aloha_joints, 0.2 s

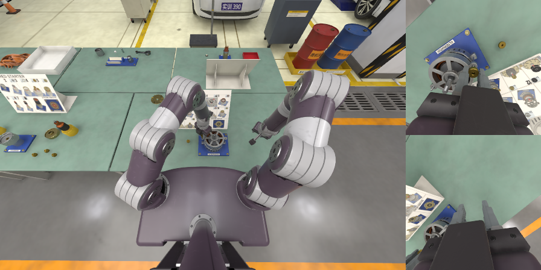R joints 23 14 47 110 0 -15 14, 395 -328 220, 37 -15 -92, -58 -81 -10, 41. L joints -28 49 20 92 -1 19 167, 416 -1 149, 0 0 -100, 66 75 0, 23. Torso joints 865. Base. Head 0 62. Camera 7 -2 921, 47 0 -88, 0 -100 0
[-0.492, 0.850, 0.353, 1.603, -0.014, 0.335, 2.922, 0.25, 0.395, 0.244, 0.825, 1.914, -0.009, -0.257, 0.252, 0.43, 0.865, 0.000, 0.000, 0.000, 0.001, 1.081]

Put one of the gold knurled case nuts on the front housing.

[-0.490, 0.860, 0.352, 1.595, -0.014, 0.334, 2.920, 0.00, 0.395, 0.244, 0.825, 1.914, -0.008, -0.257, 0.252, 0.43, 0.864, 0.000, 0.000, 0.000, 0.000, 1.081]
